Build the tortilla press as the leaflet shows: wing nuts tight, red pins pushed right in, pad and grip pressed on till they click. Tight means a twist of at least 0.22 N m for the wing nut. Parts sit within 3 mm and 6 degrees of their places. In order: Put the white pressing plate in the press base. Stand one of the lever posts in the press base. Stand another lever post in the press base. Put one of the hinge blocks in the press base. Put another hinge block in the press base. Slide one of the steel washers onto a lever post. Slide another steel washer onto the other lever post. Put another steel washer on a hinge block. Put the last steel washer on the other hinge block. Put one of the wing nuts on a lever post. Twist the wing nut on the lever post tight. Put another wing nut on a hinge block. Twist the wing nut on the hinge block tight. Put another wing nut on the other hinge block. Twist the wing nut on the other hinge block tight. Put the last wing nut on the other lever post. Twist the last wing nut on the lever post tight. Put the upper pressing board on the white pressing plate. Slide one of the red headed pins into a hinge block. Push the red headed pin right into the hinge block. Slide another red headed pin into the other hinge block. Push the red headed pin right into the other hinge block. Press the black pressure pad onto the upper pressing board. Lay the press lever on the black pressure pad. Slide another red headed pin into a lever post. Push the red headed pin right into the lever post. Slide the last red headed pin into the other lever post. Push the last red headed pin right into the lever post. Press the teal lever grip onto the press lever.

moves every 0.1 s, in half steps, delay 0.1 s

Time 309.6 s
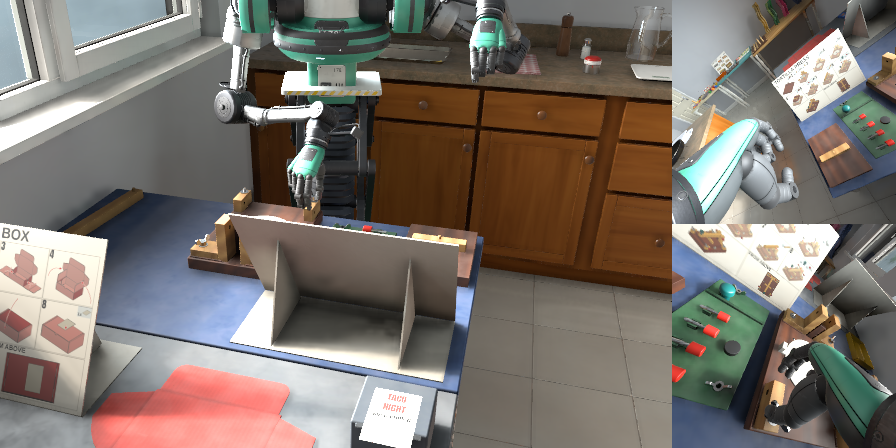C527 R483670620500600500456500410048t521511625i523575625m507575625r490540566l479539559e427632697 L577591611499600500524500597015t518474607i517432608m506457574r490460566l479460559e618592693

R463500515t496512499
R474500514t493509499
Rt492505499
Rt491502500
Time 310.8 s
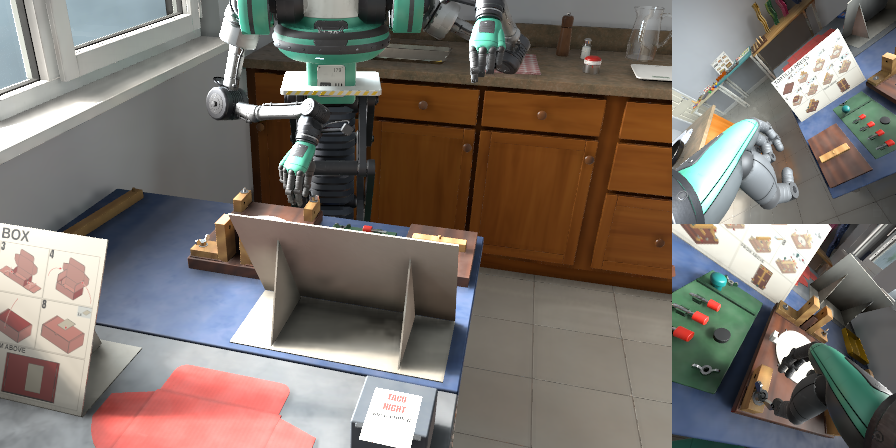C527 R480670628500600500456500410039t510521624i523575625m507575625r490540566l479539559e423632703 L577591611499600500524500597015t518474607i517432608m506457574r490460566l479460559e618592693

R535500502
R532500486t505497501
R524500474
R511498468t505500501
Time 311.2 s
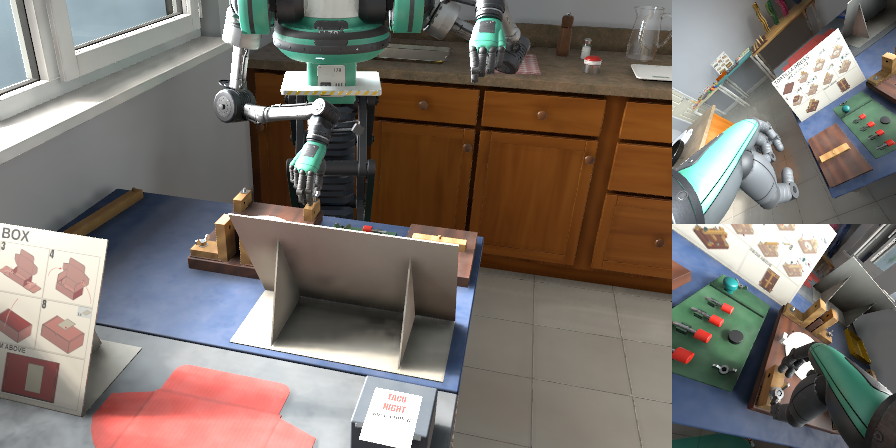C527 R486670626500600500456500410044t512515625i523575625m507575625r490540566l479539559e429633700 L577591611499600500524500597015t518474607i517432608m506457574r490460566l479460559e618592693

R499498466t506502500
R485500469t506504500e492496480
R474500476t505506499
R466500488t502508499
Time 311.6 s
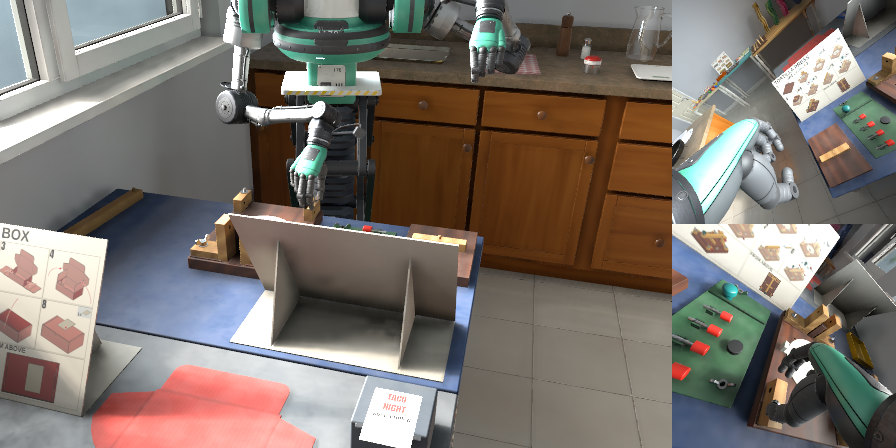C527 R484670621500600500456500410047t518513625i523575625m507575625r490540566l479539559e428632696 L577591611499600500524500597015t518474607i517432608m506457574r490460566l479460559e618592693

R464500500t499509499
R465500515t497508499
R474500527t494507499
R488502536t493504500
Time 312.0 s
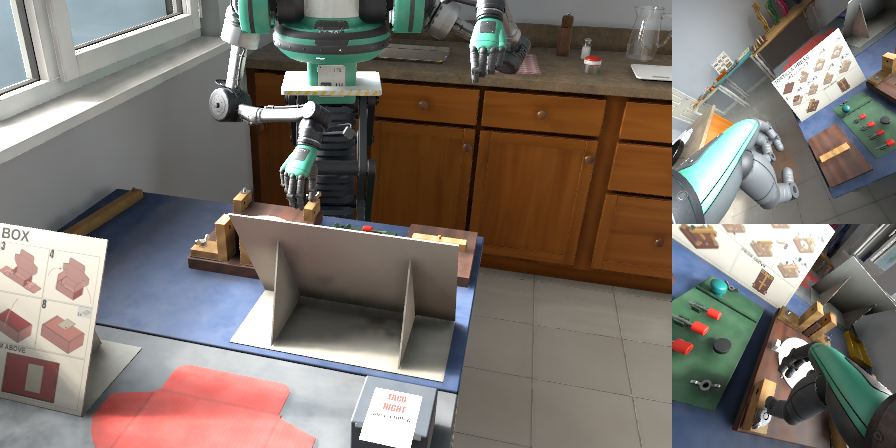C527 R479670622500600500455500410037t521523624i523575625m507575625r490540566l479539559e423632700 L577591610499600500524500597015t518474607i517432608m506457574r490460566l479460559e618592693

R500502536t492501500
R516504533t493497501
R528502524t495494501
R535502510t497492501
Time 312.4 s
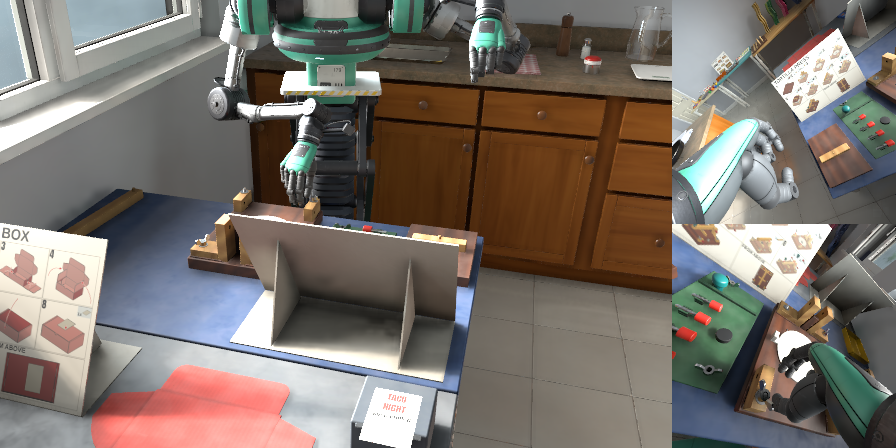C527 R481670628500600500455500410034t512526624i523575625m507575625r490540566l479539559e424632703 L577591611499600500524500597015t518474607i517432608m506457574r490460566l479460559e618592693

R534500495t500492501
R528500480t502493501
R519500470t504495500
R504500465t506498500
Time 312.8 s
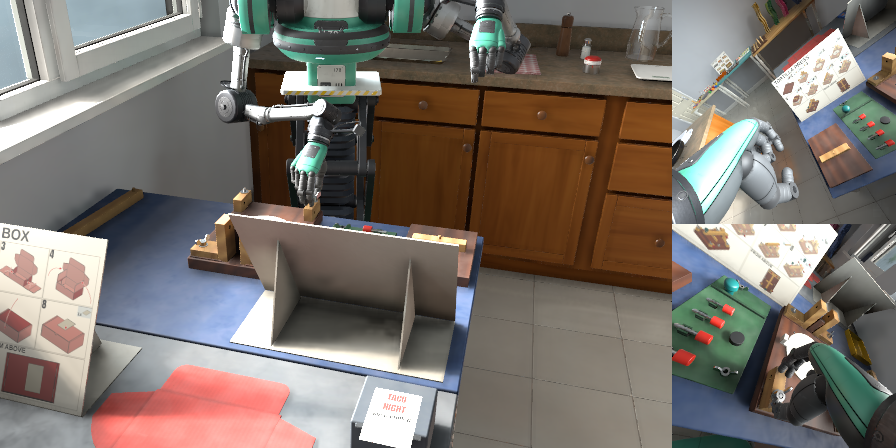C527 R487670625500600500456500410044t509516624i523575625m507575625r490540566l479539559e430633700 L577591611499600500524500597015t518474607i517432608m506457574r490460566l479460559e618592693

R494498468t507501500e499498478
R494498481t507505500
R498500495t505508500
R502498505t503509500
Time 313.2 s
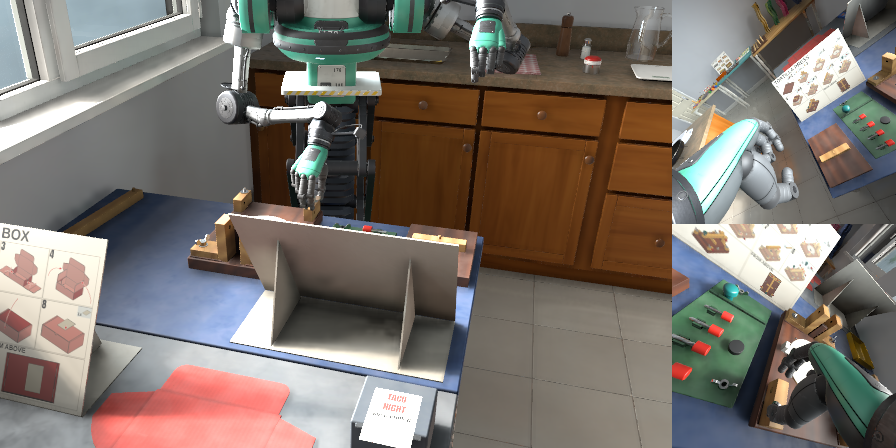C527 R486670622500600500456500410047t516512625i523575625m507575625r490540566l479539559e430633697 L577591611499600500524500597015t518474607i517432608m506457574r490460566l479460559e618592693

R505490510t500502500i500498500m500496500
R502472507i500492500m500491500
R499462504500496500500t498503499i500501500m499500500
R499470502500480500500t499510499i500499500m500500499r500500498l500500499
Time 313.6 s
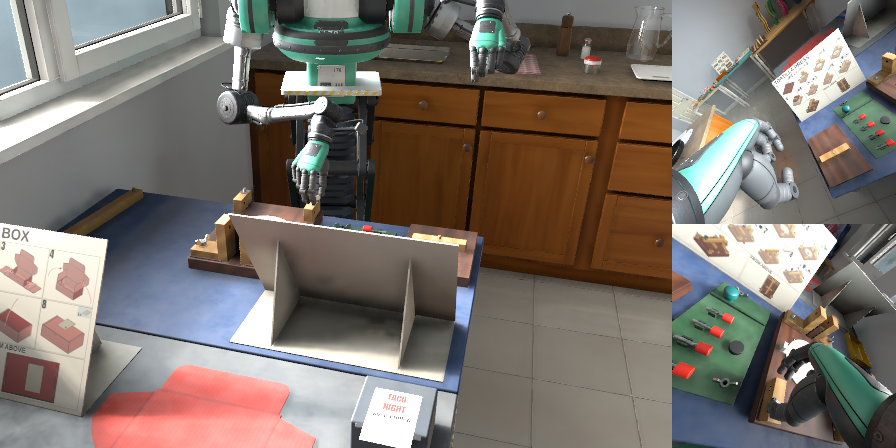C527 R487665623500600500457500410039t516516624i523570625m506569625r490540566l479539559e430633697 L577591611499600500524500597015t518474607i517432608m506457574r490460566l479460559e618592693

R499486504500462500500t499501500i500501500m500501500r500500499l500499500
R497496508500444500500t500503500i500496500m500496500r500500501
R497500509500430500500t500504500r500500501l500500501e415474494
R496500511502424501500t500505500i500496500m500496500e410464486
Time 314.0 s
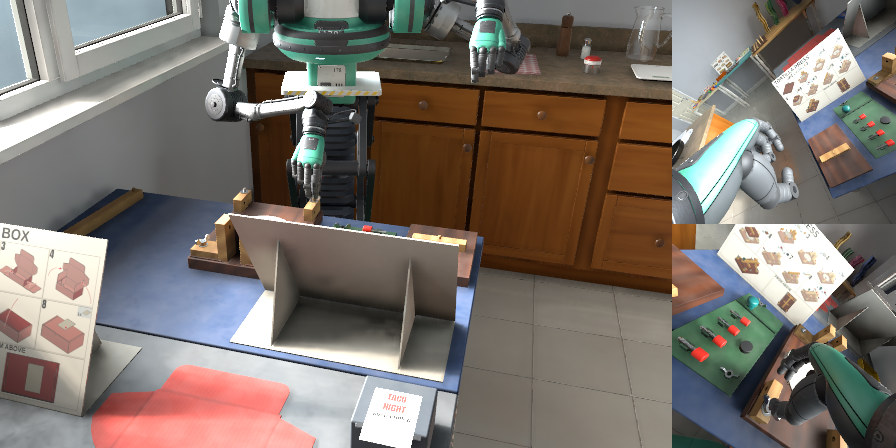C527 R487664624499600499494499400031t515522624i523569625m506568625r490540566l479539560e417630696 L577591611499600500524500597015t518474607i517432608m506457574r490460566l479460559e618592693

R496498511503422499500t500504500i500496500m500497500
R499498510501420498500t500504500
R499500510501420498500t500504500i500498500
R498500512501420498500t500502500i501500500m500499500
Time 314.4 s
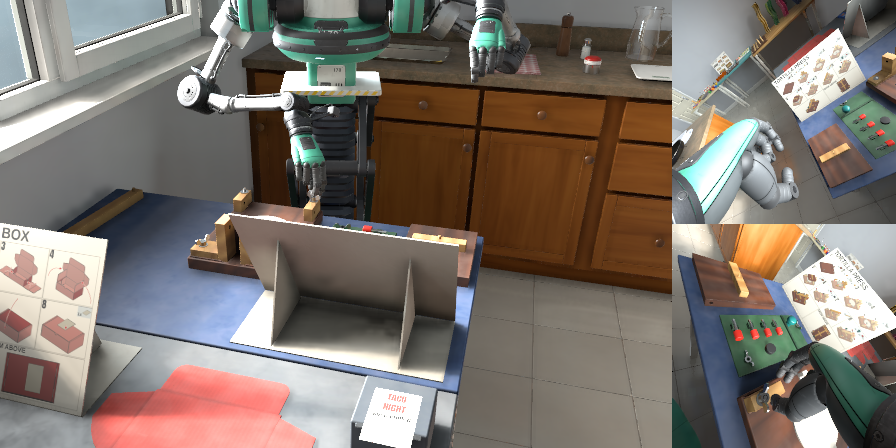C527 R486664627498600499550500414023t515527624i523565625m506565625r490540566l479539560e401620692 L577591611499600500524500597015t518474607i517432608m506457574r490460566l479460559e618592693

R496500511503420499500t500499500i500501500m500500501
R497498509503422497500t500501500i500500501m501500500
R497498509503422497500t500506499i499497500m500498499r500500498l500500499
R497500509503420499500t499500500i500501500m500499500r500500499l501500500
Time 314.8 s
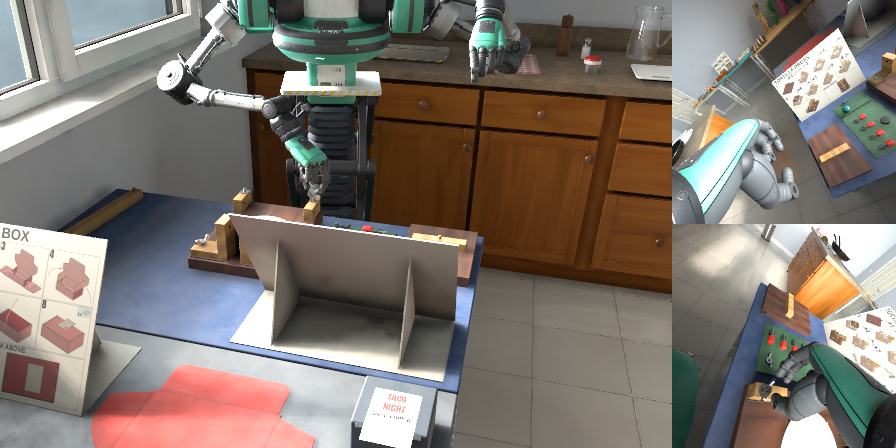C527 R486664629499600500590501456020t515529624i523565626m507564625r490540566l479539560e393610683 L577591611499600500524500597015t518474607i517432608m506457574r490460566l479460559e618592693

R497500509503420499500t500500501i501500500m500500501r500500501
R499498510503422499500r500500501
R499498508501434498500i500499500m500501500
R501498504501462498500
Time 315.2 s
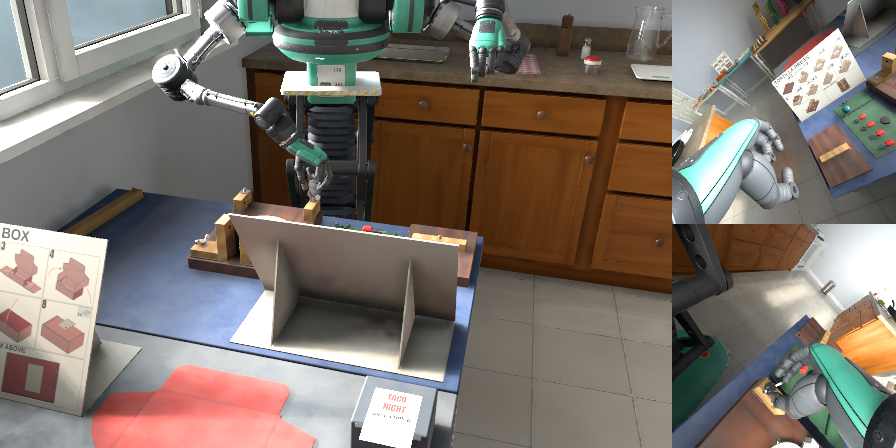C527 R485664631499600499600501510020t515529625i524565626m507564626r490540566l479539560e394606674 L577591610499600500524500597015t518474607i517432608m506457574r490460566l479460559e618592693

hold
R499500502503498499500t500500499
hold
R500500500
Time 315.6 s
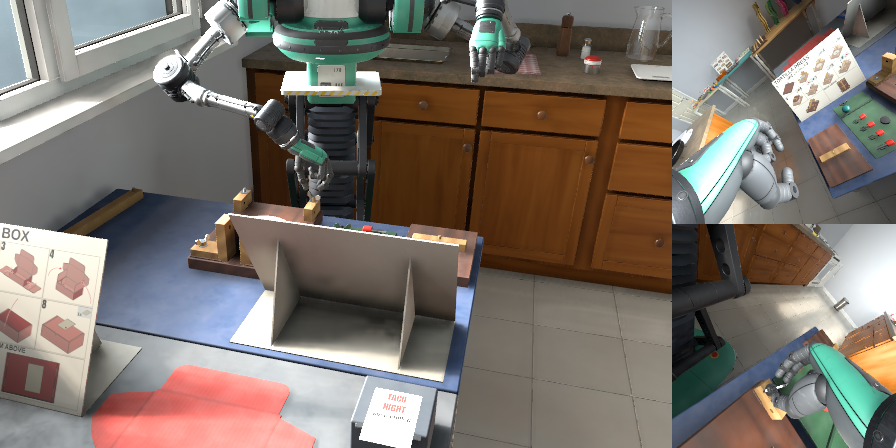C527 R485664631500600500599500515020t515530624i524565625m506565625r490540566l479539560e395606673 L577591611499600500524500597015t518474607i517432608m506457574r490460566l479460559e618592693

R500500500500496500500
R499500502500482500500
R501500504500474500500
R499500502499480502500
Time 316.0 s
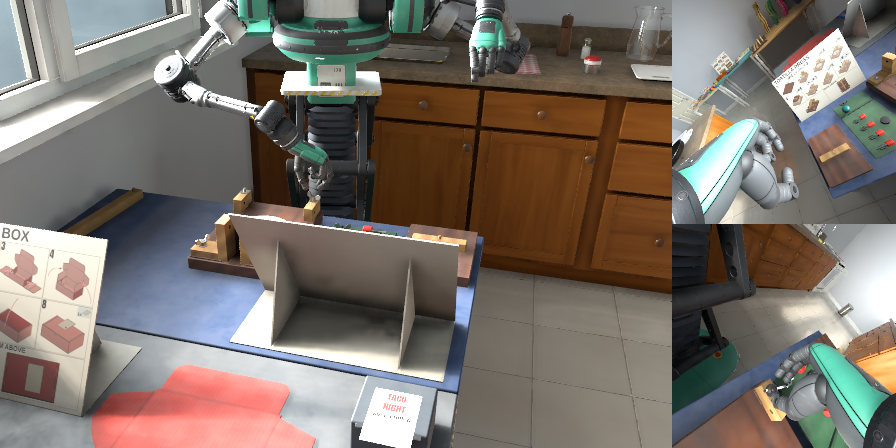C527 R485664632500600500597500526020t515529624i524565625m506565625r490540566l479539560e396606672 L577591611499600500524500597015t518474607i517432608m506457574r490460566l479460559e618592693

R500498500499490502500
R500498500500496500500
R499500502
hold
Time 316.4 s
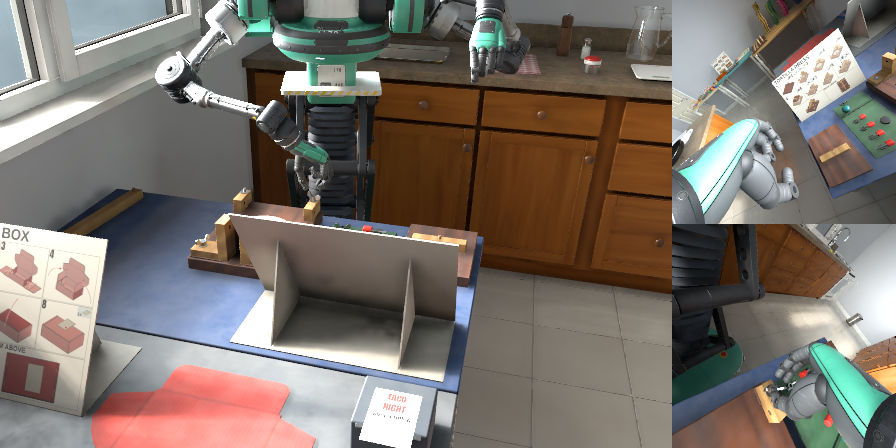C527 R485664632500600499595501531020t515529624i524565625m506565625r490540566l479539560e397606671 L577591611499600500524500597015t518474607i517432608m506457574r490460566l479460559e618592693

hold
hold
R502508501502506501500
R502516501502512501500
R501522503501514498500
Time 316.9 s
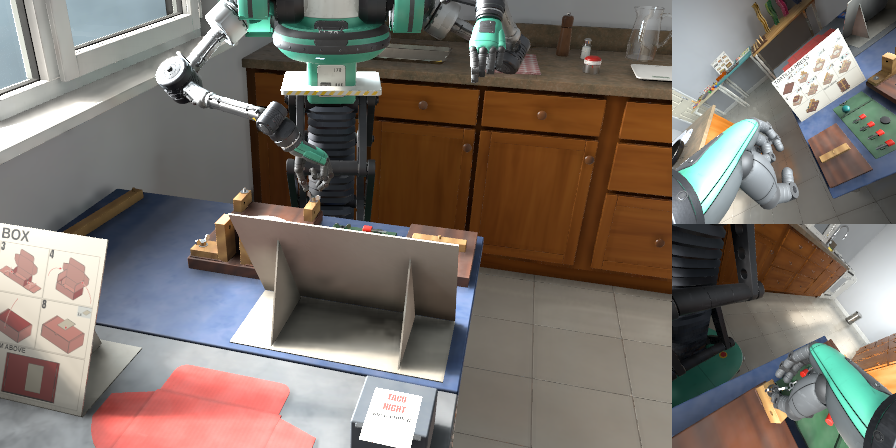C527 R486665632499600501596501527020t515529624i524565625m506565625r490540566l479539560e397607671 L577591611499600500524500597015t518474607i517432608m506457574r490460566l479460559e618592693

R500526500498514499500
R500522500500514500500
R502516501500516500500
R502508501500524500500
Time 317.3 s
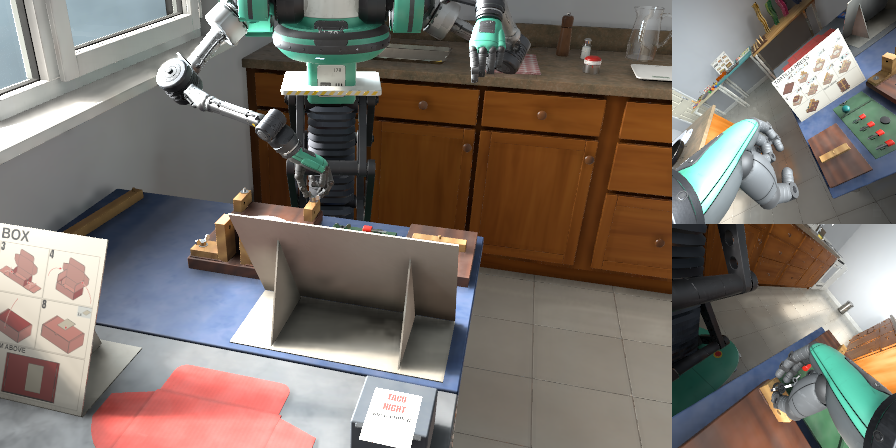C527 R486670632500600501599500516020t515529624i524565625m506565625r490540566l479539560e396608674 L577591611499600500524500597015t518474607i517432608m506457574r490460566l479460559e618592693

R502502501498532499500
R500498500498536499500
R502498501500538500500
R502500501500538500500
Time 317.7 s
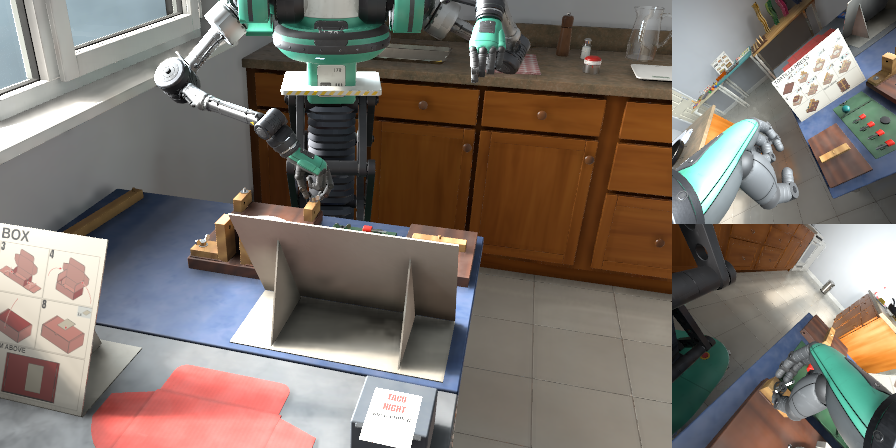C527 R486670632500600500600500490022t514528624i524565625m507565626r490540566l479539560e394609679 L577591611499600500524500597015t518474607i517432608m506457574r490460566l479460559e618592693

R502500501500536500500m500499500
R502500501499536502500
R502500501499538502500t502501501
R502500501498538499500m499498499
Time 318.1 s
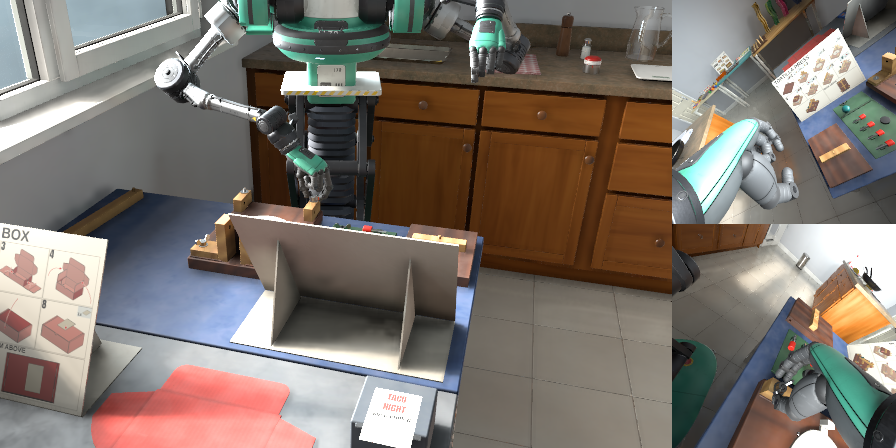C527 R486670632499600501593501463022t514528624i524565625m507566626r490540566l479539560e393611684 L577591611499600500524500597015t518474607i517432608m506457574r490460566l479460559e618592693

R500500500498538499500t503502500
R500500500500538500500
R501500498500538500500t503503499m500497499
R501500498499538502500
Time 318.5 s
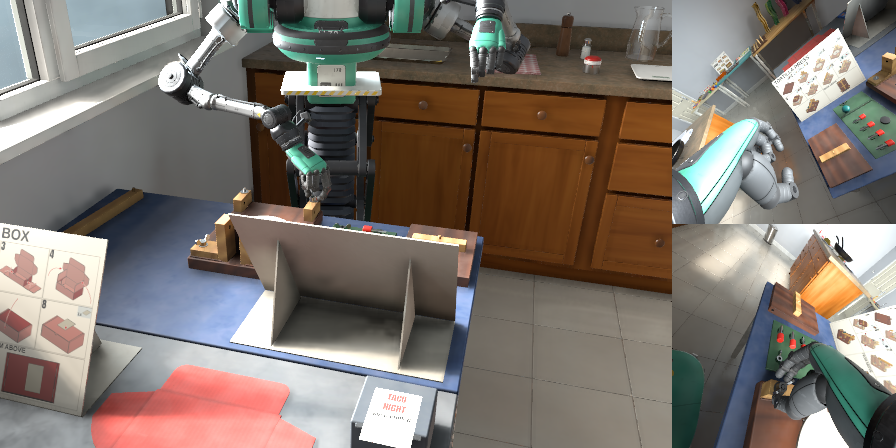C527 R486670632500600500579500439022t514528625i524565625m506566626r490540566l479539560e394614690 L577591611499600500524500597015t518474607i517432608m506457574r490460566l479460559e618592693

R501500498499538502500
R500500500500538500500t503503500
R500500500500538500500m499496499
R500500500499538502500
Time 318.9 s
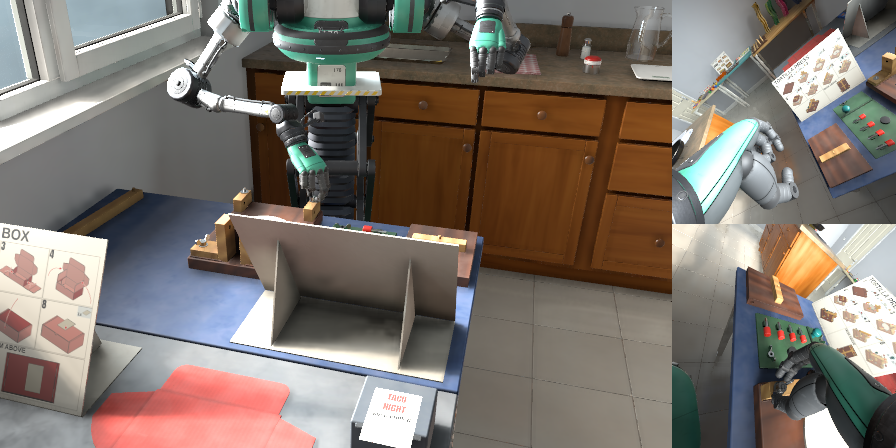C527 R487670632501600501559500419022t514528625i524565625m507566626r490540566l479539560e399620695 L577591611499600500524500597015t518474607i517432608m506457574r490460566l479460559e618592693

R501500498499538502500t504503499
R501500498499538502500t504503499m499495498
R498500499499538502500
R498500499500538500500t505504499
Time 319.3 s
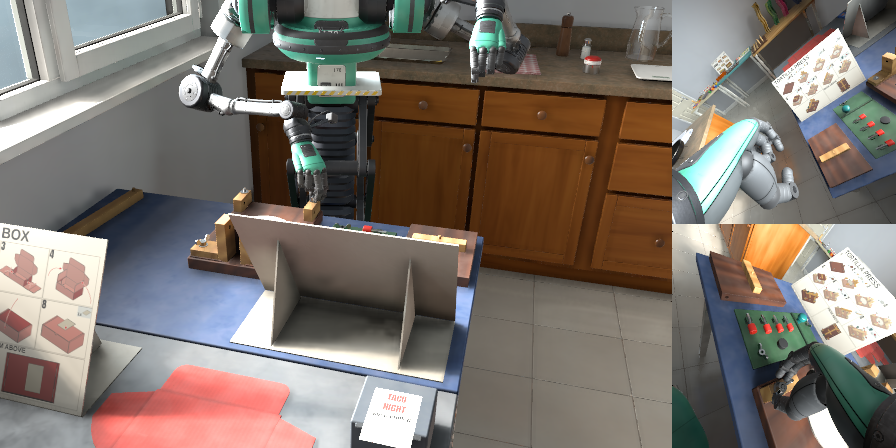C527 R487670631500600500535500406023t514528624i524565625m507566626r490540566l479539560e406625701 L577591611499600500524500597015t518474607i517432608m506457574r490460566l479460559e618592693

R498500499500538500500t505504499m499494498
R498500499499538502500
R498500499499536502500t506505499m499493498e537516511
R498500499499528502500
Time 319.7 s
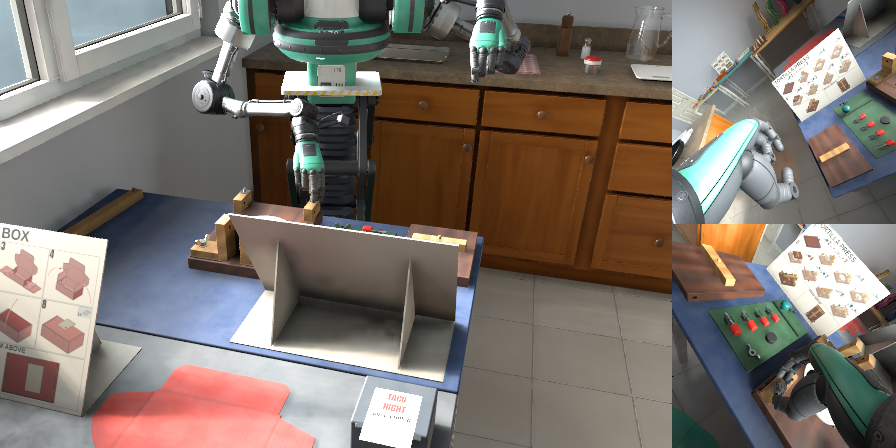C527 R487670631500600500508500400023t513527624i524565625m507567626r490540566l479539560e414629704 L577591611499600500524500597015t518474607i517432608m506457574r490460566l479460559e618592693

R498500499500520500500t507506499
R497500501500514500500t508506499m498492497
R497500501499514502500t509507499
R497500501501514503500m497491497
